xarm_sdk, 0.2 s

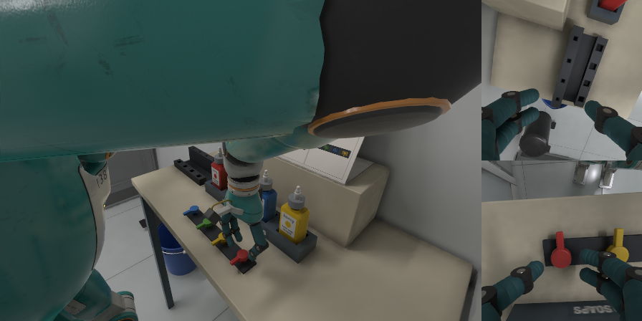R 379 -187 49, -1 -1 -100, -20 98 -1, 39, tips 0 -29 145, 12 28 147, -12 27 147. L 464 288 221, 0 -1 -100, -91 -42 0, 50, tips 0 34 145, 12 -33 146, -12 -33 147. Base. Camera 205 -490 427, 43 78 -44, 87 -48 0
right.set_servo_cartesian([378.5, -187.1, 49.0, -179.6, -0.5, -168.5])
right.set_gripper_position(263)
right.move_thumb(0.0, -28.5, 145.1)
right.move_index(11.5, 27.7, 146.8)
right.move_middle(-11.5, 27.4, 146.8)
left.set_servo_cartesian([463.9, 288.4, 220.7, -180.0, -0.4, -65.3])
left.set_gripper_position(335)
left.move_thumb(0.0, 34.0, 145.1)
left.move_index(11.5, -32.7, 146.4)
left.move_middle(-11.5, -32.8, 146.7)
base.move(0.0, 0.0, 0.0)

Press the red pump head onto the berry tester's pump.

right.set_servo_cartesian([378.7, -187.2, 49.5, -179.6, -0.5, -168.5])
right.set_gripper_position(265)
right.move_thumb(0.0, -28.1, 145.1)
right.move_index(11.5, 28.1, 146.9)
right.move_middle(-11.5, 26.8, 146.8)
left.set_servo_cartesian([463.7, 288.6, 220.5, -180.0, -0.3, -65.3])
left.set_gripper_position(341)
left.move_thumb(0.0, 34.9, 145.1)
left.move_index(11.5, -32.8, 146.3)
left.move_middle(-11.5, -33.6, 146.6)
base.move(0.1, -0.1, 0.0)
